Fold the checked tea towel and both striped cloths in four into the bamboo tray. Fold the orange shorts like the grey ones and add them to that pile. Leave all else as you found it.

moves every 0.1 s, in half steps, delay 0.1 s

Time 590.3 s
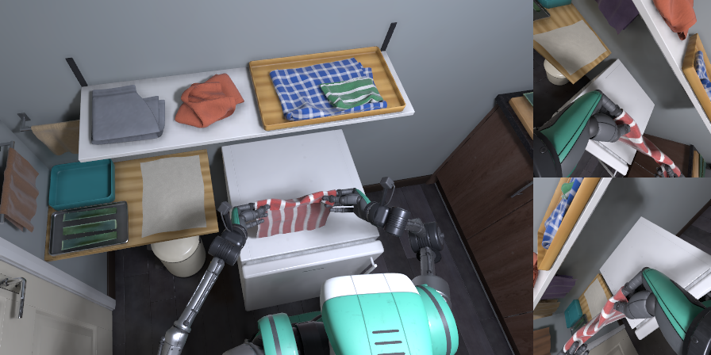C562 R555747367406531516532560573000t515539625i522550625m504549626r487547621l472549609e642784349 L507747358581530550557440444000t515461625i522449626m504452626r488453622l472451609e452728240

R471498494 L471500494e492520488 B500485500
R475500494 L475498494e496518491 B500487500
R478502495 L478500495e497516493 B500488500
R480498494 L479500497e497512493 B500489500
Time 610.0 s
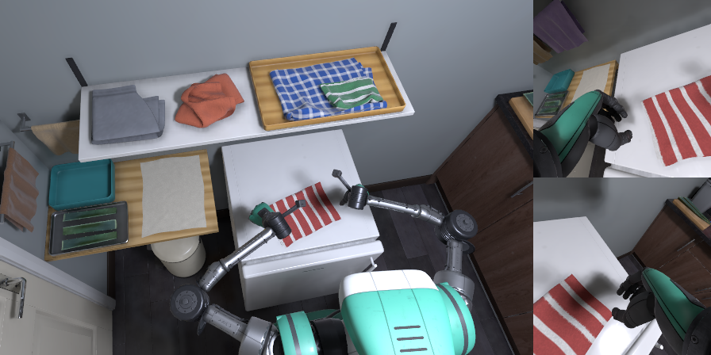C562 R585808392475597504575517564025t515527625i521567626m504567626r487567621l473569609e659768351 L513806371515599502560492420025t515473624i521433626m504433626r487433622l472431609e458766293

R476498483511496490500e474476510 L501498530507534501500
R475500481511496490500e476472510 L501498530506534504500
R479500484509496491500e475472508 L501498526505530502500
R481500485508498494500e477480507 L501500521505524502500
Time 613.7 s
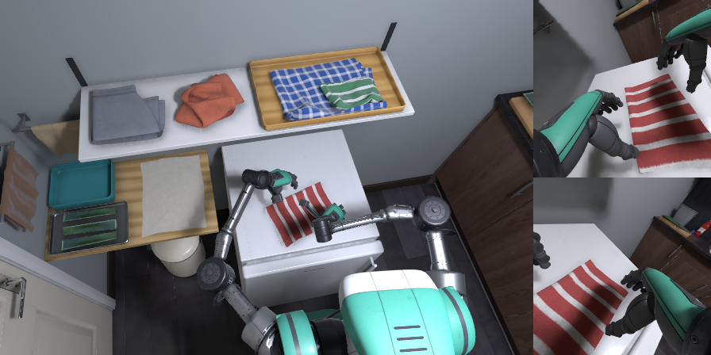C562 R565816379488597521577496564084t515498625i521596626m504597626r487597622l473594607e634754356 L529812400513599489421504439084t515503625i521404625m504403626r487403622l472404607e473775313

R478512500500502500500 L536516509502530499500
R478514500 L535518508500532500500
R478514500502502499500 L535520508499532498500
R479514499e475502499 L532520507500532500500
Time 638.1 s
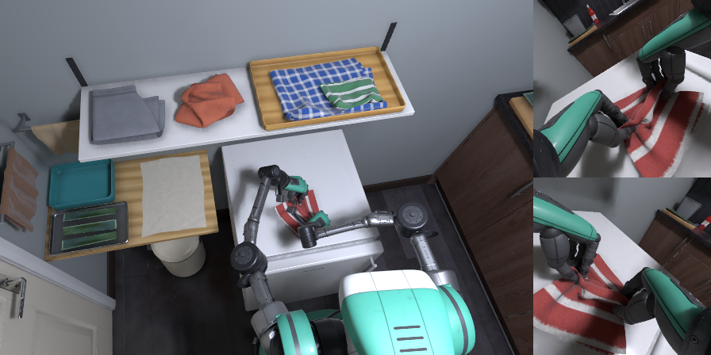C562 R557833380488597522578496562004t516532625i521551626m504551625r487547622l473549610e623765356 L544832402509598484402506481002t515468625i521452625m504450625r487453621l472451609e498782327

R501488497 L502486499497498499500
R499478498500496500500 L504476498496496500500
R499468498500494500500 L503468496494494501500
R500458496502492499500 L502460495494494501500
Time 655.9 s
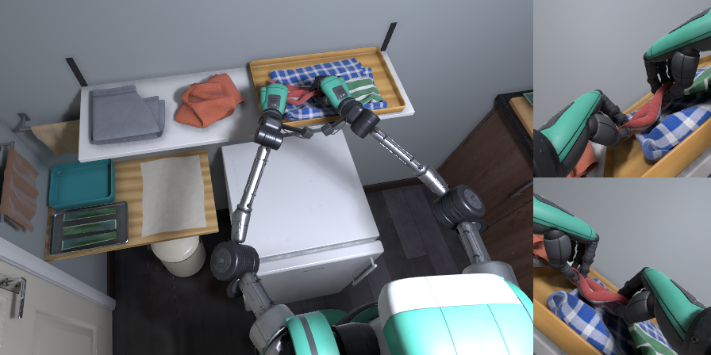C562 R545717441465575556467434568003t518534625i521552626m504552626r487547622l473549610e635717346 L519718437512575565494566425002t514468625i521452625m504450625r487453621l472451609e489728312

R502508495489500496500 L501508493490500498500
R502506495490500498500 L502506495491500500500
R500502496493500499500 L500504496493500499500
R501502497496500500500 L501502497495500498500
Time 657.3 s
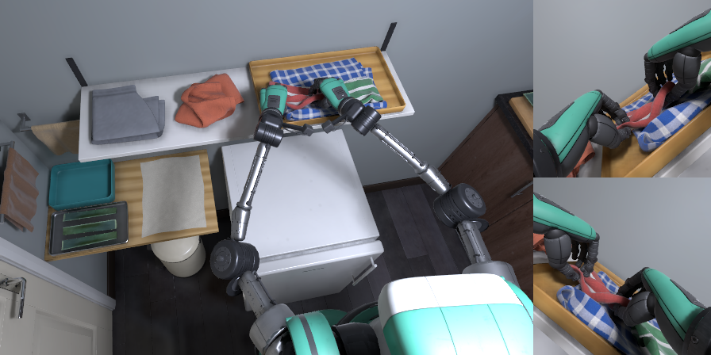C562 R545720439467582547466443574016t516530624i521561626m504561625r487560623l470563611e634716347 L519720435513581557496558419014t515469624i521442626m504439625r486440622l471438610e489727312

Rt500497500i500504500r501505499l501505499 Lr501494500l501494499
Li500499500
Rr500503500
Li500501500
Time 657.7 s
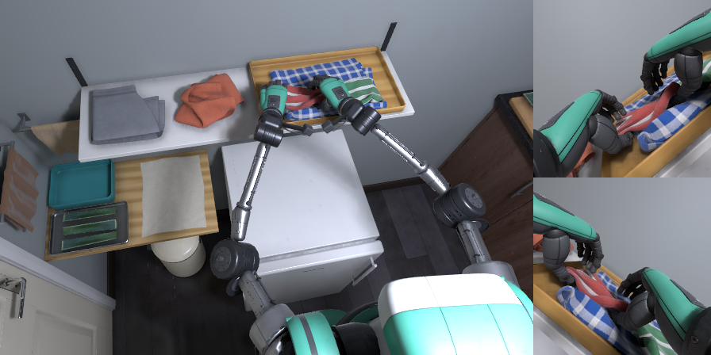C562 R545720439467582547466443574035t515522624i521571626m504571625r488571621l472573609e634716347 L519720435513581557496558419034t515478624i521428625m504429625r487429622l472427609e489727312

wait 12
R503496496 L496498495
R505494491 L490496494
R507492488 L484494490
R510488484 L482490486
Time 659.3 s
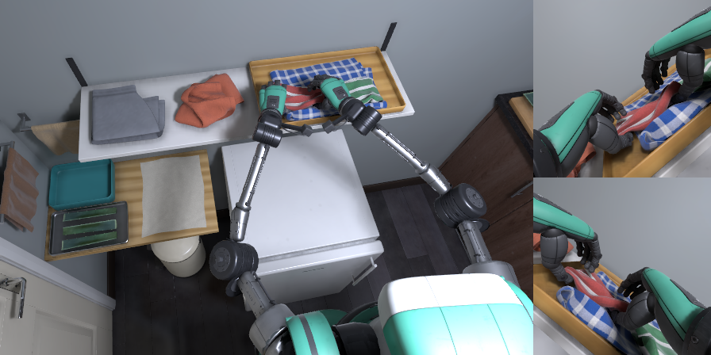C562 R546720439467582547466443574034t515522624i521571626m504571625r488572621l472574609e635716347 L518720434513581557496558419034t515478624i521429625m504429625r487428622l473426609e488727312

R513482480 L481486483
R512480479 L481482480
R510478480 L484478481
R511474481 L489474481
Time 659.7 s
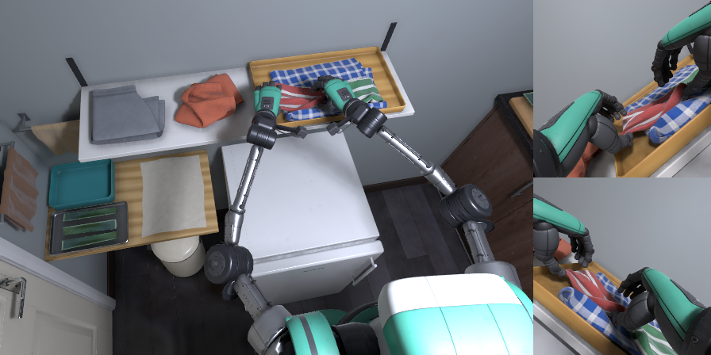C562 R548716435467581548466443574034t515522624i521571626m504571625r488572621l472574609e639716346 L515718431513581557496558419034t515478624i521429625m504429625r487428622l473426609e485727309

R510470484e516484501 L491468482
R509470487 L491466482
R510470489 L491466482
R510468489 L491466482e486484494
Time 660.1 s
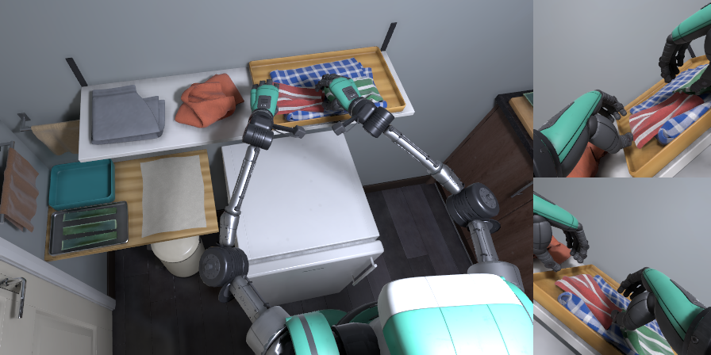C562 R550711432467582548466443574034t515522624i521571626m504571625r488572621l472574609e642714346 L512712427513581557496558419034t515478624i521429625m504429625r487428622l473426609e482725308

R510468489 L491468482499498498500e486482494
R512470488499502503500 L489470481
R514472489 L489472481498498496500
R514472489497504504500 L490470480498498496500
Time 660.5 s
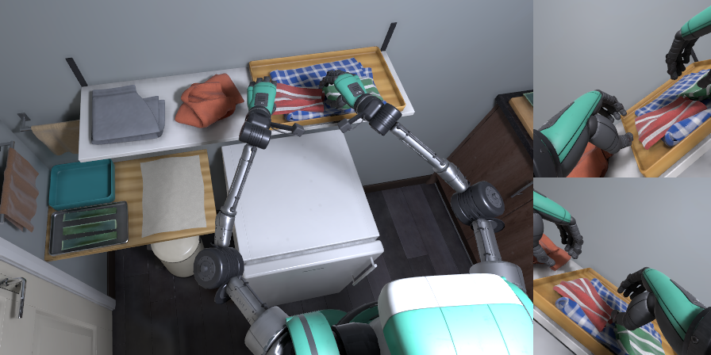C562 R552704429467581547466443575034t515522624i521571626m504571625r488572621l472574609e644711346 L510705423513581557497558419034t515478624i521429625m504429625r487428622l473426609e479722307

R515470490 L489470481498496496500
R516470492497504504500 L487470482
R516470492 L489470481498496496500
R516472492499504503500 L489470481
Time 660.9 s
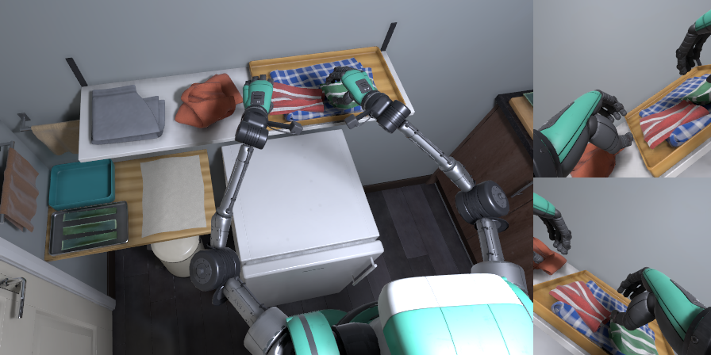C562 R555698428466581547470443576034t515522624i521571626m504571625r488572621l472574609e646709346 L508699420514581557500557418034t515478624i521429625m504429625r487428622l473426609e477720306

R516476492498504501500 L490474485497498499500
R514480493498502501500 L491478486499498498500
R511484495498502501500 L493484490499498498500
R508490498 L495490494
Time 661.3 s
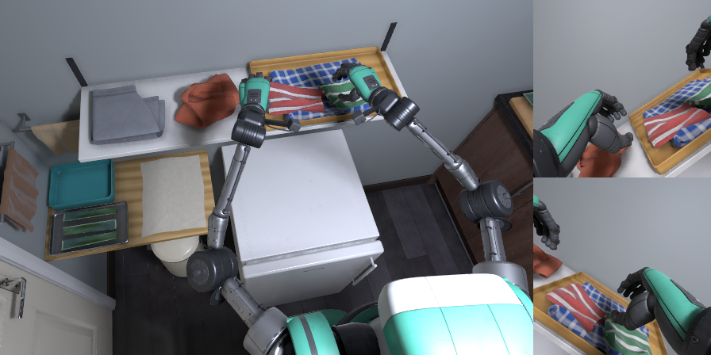C562 R559693426466582547472444578034t515522624i521571626m504571625r488572621l472574609e648707346 L506693416514582556503556417034t515478624i521429625m504429625r487428622l473426609e476718305

R504494500 L498494496
L499498498
hold
hold
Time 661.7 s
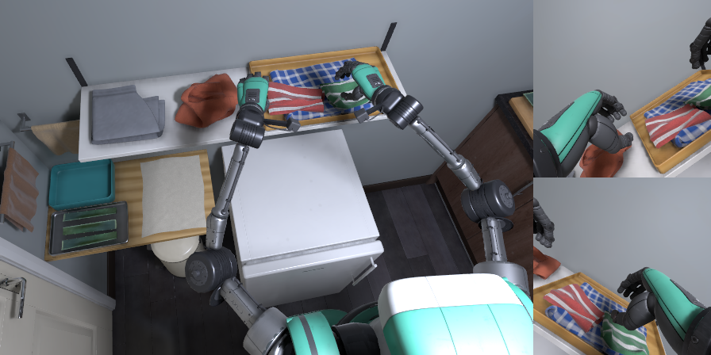C562 R560692426466582547473444578034t515522624i521571626m504571625r488572621l472574609e648707346 L505692415514582556503556417034t515478624i521429625m504429625r487428622l473426609e476718305

Lt504498501i500495501m500499500
Lt527485498i501476500m500486503r500495501
Lt547465486i503454492m500459502r499483502l497491499
Lt547447469i504445480m500441492r497451493l493476494
Lt522439457i504454474m501440478r496437478l489462485
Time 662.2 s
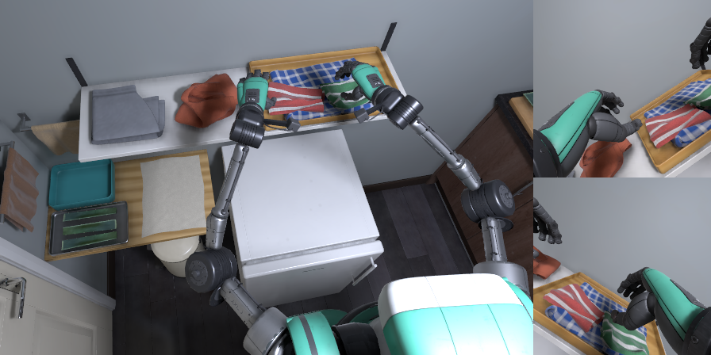C562 R560692426466582547473444578034t515522624i521571626m504571625r488572621l472574609e648707346 L505692415514582556503556417044t553457618i523394623m504401629r487417624l471421609e476718305

Lt493448461m501463480r496449475l492467483
Lt485469477i502489489l495475482
Lt490487490i501495495m500492492r499492492
Lt495497498m500493493
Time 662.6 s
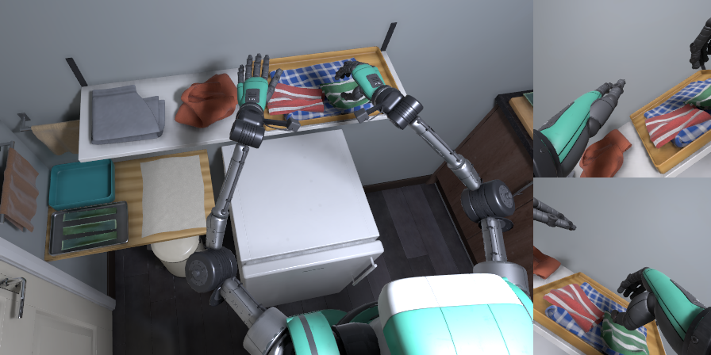C562 R560692426466582547473444578034t515522624i521571626m504571625r488572621l472574609e648707346 L505692415514582556503556417027t558397575i527359599m504353608r482357600l461380589e476718305

Rt504502500i500504500m500501500 Lt498499500m500495495l499499498
Rt529516497i501522499m499513503r499505501l500501500 Lr500499499l499499498
Rt548536485i503545492m499541502r498522502l497510499 Ll500500499
Rt547554468i505561475m500559492r497543496l492527494
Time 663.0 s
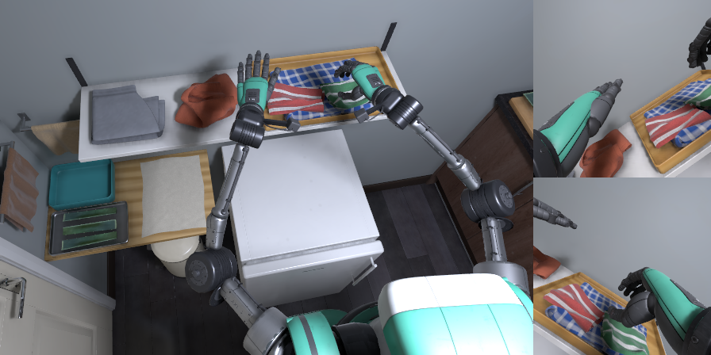C562 R560692426466582547473444578037t533530624i522585626m504579628r487575622l472574609e648707346 L505692415514582556503556417029t556396574i527356597m504347602r482355597l460377585e476718305

Rt520561457i504548474m501560478r496557483l490536486 Lt501501500
Rt492551461i502524483m501537480r497544480l492533482
Rt485529478i501508492l496521484 Lt500500501
Ri501504496m500508492r500510491l498512489
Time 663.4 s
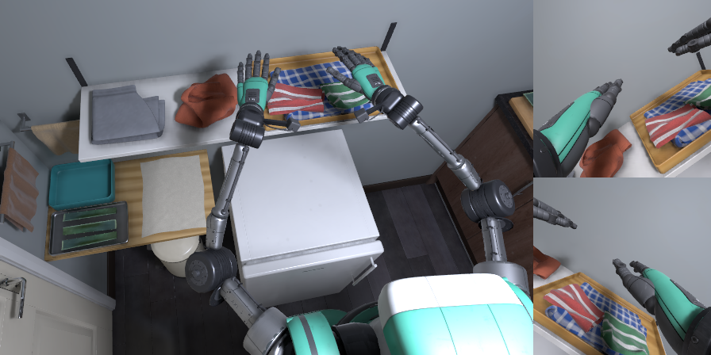C562 R560692426466582547473444578030t564598578i526640601m504646609r483635607l461614594e648707346 L505692415514582556503556417030t556396574i527356597m504347602r482355597l461377585e476718305

Rt495504498m500507493r500508492l499506494
R502502499500498500500 L503502501
R505508502500494500500t499500501 L506506504498502501500
R512514506499490498500t501499501 L512514506498506501500
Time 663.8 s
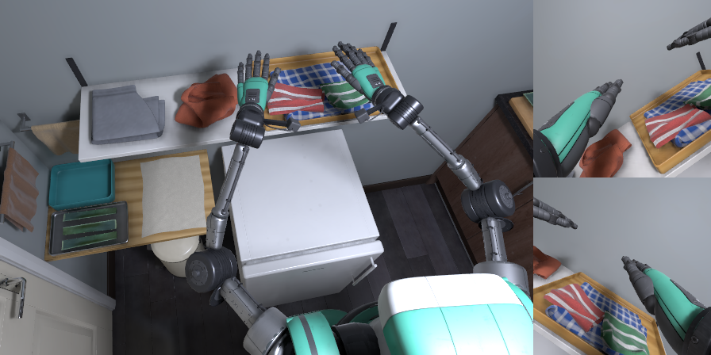C562 R560692426466582546472444578029t556605573i527644597m504653602r483644598l460623586e648707346 L505693415514582556503556417030t556396575i527356597m504347602r482355597l461377585e476718305

R518520509500486496500 L515520508497508504500
R521528512499480494500t499500500 L521528512497512504500
R526536516499476494500t499500500 L527534514496514506500
R528538517498474492500 L528538516496516506500
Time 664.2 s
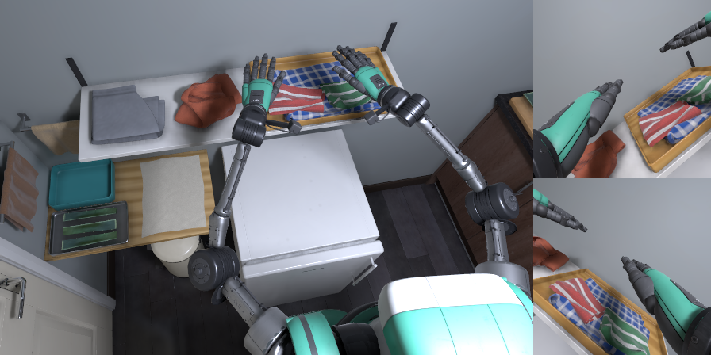C562 R563698428463583542461446574030t556604574i527644597m504654602r483645597l460623586e652709345 L509698417516583553496554416030t556396575i527356597m504347602r482355597l461377585e477719306

R530538517498474492500 L528538517496516506500
R528538516498472492500 L528538517496514506500
R528540517499472494500 L529538515495514507500
R528538517499474494500 L529540515495516507500
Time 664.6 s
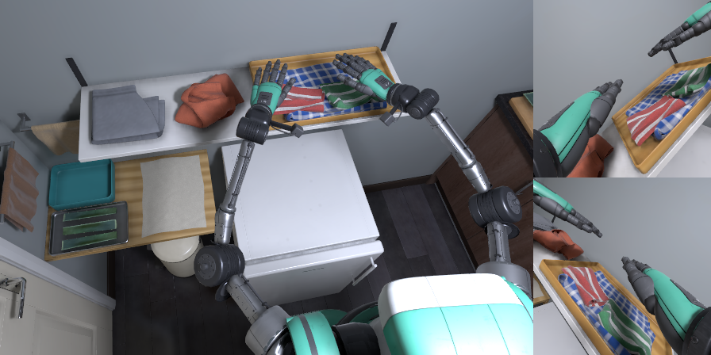C562 R569706431461586533444449565030t556604574i527644597m504654602r483645597l460623586e655712344 L515706421518586548484551415030t556396575i527356597m504347602r482355597l461377585e480720308

R530540517500474491500 L530540517495516504500
R528538516500472491500 L530538517495516504500
R528538517500472491500 L528538516496516506500
R528540517498472492500 L528538516496516506500
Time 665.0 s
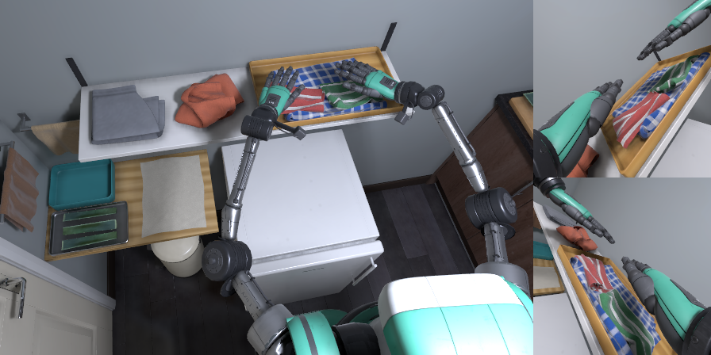C562 R576715435460588524428453551030t556604574i527644597m504654602r483645597l460623586e652714345 L522715424519589542470546416030t556396575i527356597m504347602r482355597l461377585e485721312

R528540517498474492500 L528540517495514507500
R525534515501476493500 L528536516496514506500
R521530512501478493500 L524530513495512504500
R516522510499482494500 L518522509497510504500
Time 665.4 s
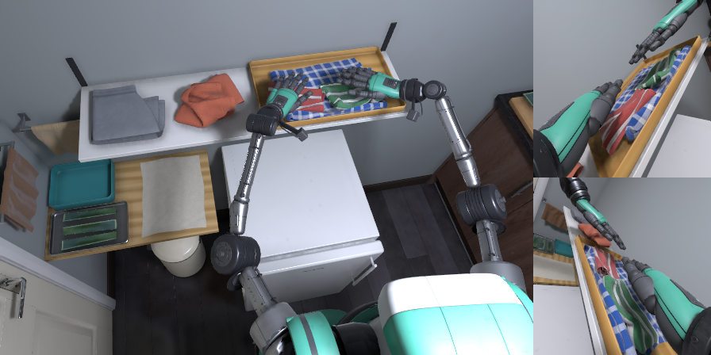C562 R581723437460590517419457539030t556604574i527644597m504654602r483645597l460623586e647713346 L527723427520591538461543418030t556396575i527356597m504347602r482355597l461377585e490721314

R512516507500488496500 L512516506499506503500
R508510503501492497500 L508510503499504503500
hold
R500500500
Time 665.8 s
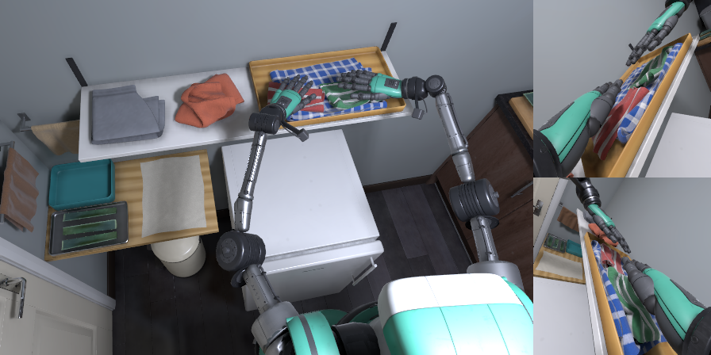C562 R583726439461591514415459532030t556604574i527644597m504654602r483645597l460623586e640708347 L530726429519592535456540420030t556396575i527356597m504347602r482355597l461377585e493721316

L499500498
hold
R500500500 L500502500
R500504500 L500504500
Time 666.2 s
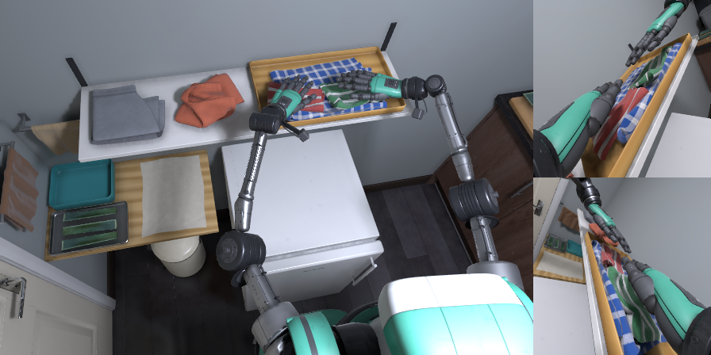C562 R583726439461591514415459532030t556604574i527644597m504654602r483645597l460623586e639707347 L530726429519592535456540420030t556396575i527356597m504347602r482355597l461377585e493721316

R499506498 L500506500
R499508498 L500508500
R500512500 L500510500
R498512501 L499512498
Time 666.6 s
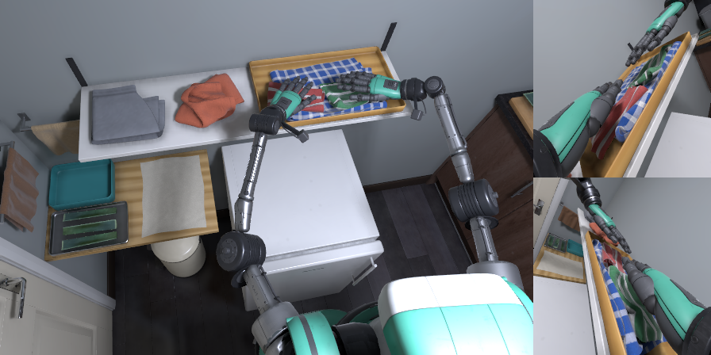C562 R583728439461591514415459532030t556604574i527644597m504654602r483645597l460623586e640708347 L530728429519592535456540419030t556396575i527356597m504347602r482355597l461377585e493722316

R497512499 L497512499
R497510499 L498510501
R498510501 L500510500
R497510499 L500512500
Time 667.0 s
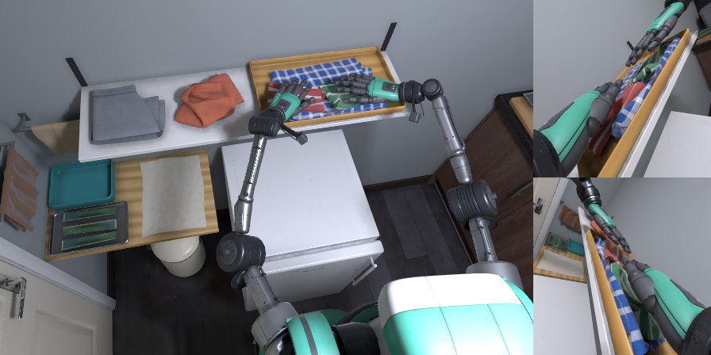C562 R583730439461591514415459532030t556604574i527644597m504654602r483645597l460623586e640710347 L529730429519591536457540419030t556396575i527356597m504347602r482355597l461377585e493723316

R499512498 L499512498
R500512500 L499510498
R498512501 L500510500
R497510499 L498512501
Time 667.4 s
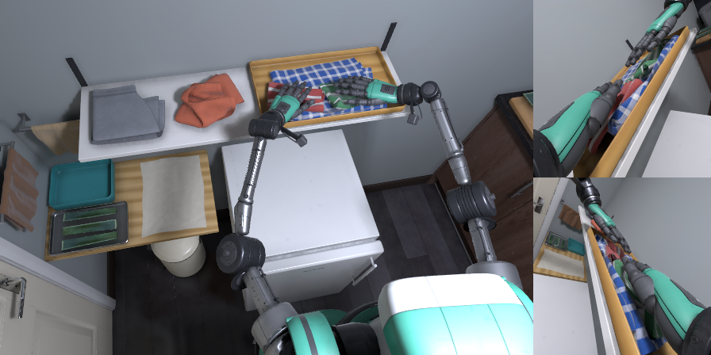C562 R582733439461591514415459532030t556604574i527644597m504654602r483645597l460623586e640711347 L529733429519592535457540419030t556396575i527356597m504347602r482355597l461377585e493724315

R497510499 L500512500
R497510499 L500510500
R497512499 L500510500
R500512500 L500512500
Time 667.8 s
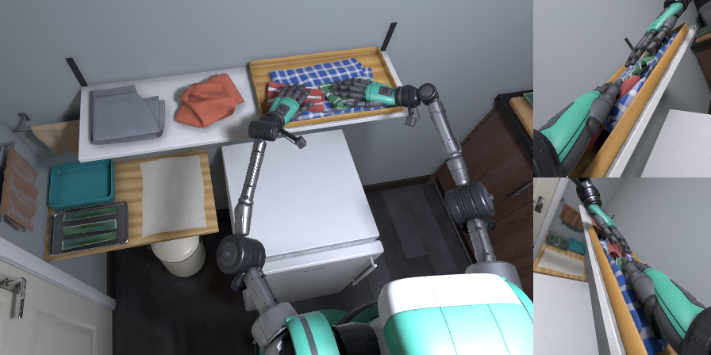C562 R582735439461591514415459532030t556604574i527644597m504654602r483645597l460623586e639712347 L529735429519592535456540419030t556396575i527356597m504347602r482355597l461377585e493725315

R500512500 L499512498
R497510499 L499510498
R497510499 L498510501
R497510499 L500510500
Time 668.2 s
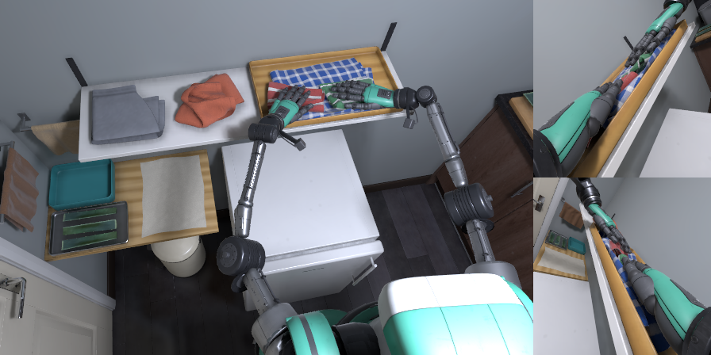C562 R581738439461591514415459532030t556604574i527644597m504654602r483645597l460623586e639713347 L529738429519592536456540420030t556396575i527356597m504347602r482355597l461377585e493727314

R498512501 L500512500
R497512499 L499512498
R497510499 L500512500
R500510500 L498508501
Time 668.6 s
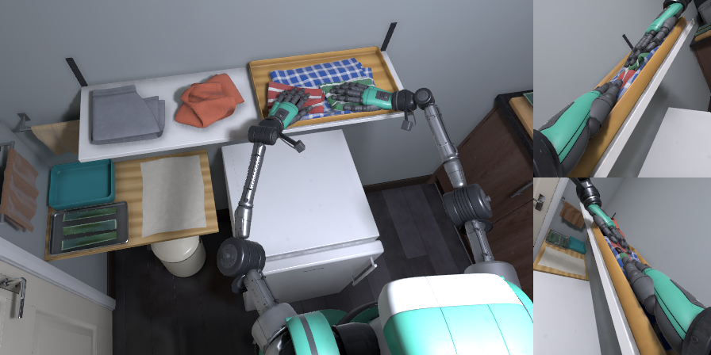C562 R581740439461591514415459532030t556604574i527644597m504654602r483645597l460623586e639714347 L529740429519592535456540419030t556396575i527356597m504347602r482355597l461377585e493728314

R500508500t501500500 L500508500
R500508500 L500508500
Rt499500501 L498508501500500500500
R501500502t499500501 L499500503
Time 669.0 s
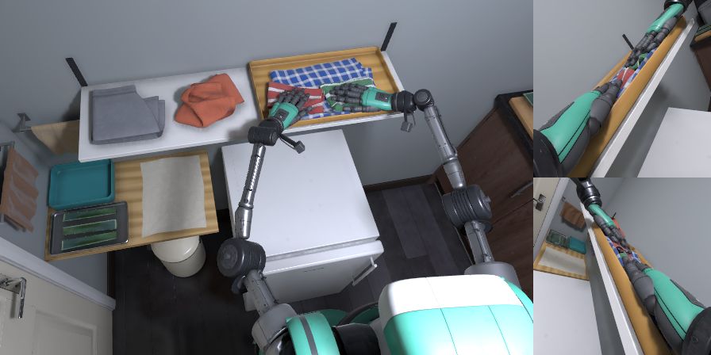C562 R581741438461591514415459532030t556604574i527644597m504654602r483645597l460623586e639715347 L529740429519591535457540419029t555396575i527356597m504347602r482355597l461377585e493728314

hold
hold
Rt501499500
Lt500500499
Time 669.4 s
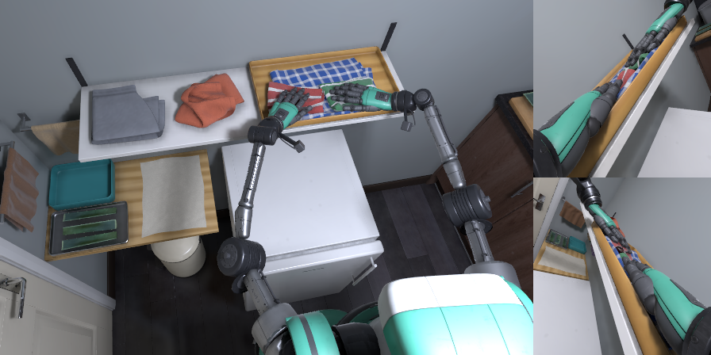C562 R581741439461591514415459532030t555604574i527644597m504654602r483645597l460623586e639715347 L529740429519592535457540419029t556396575i527356597m504347602r482355597l461377585e493728314

Rt501500500
Rt500500501
R500498500 L501498497t501500500
R500494500 L501492497t502501500
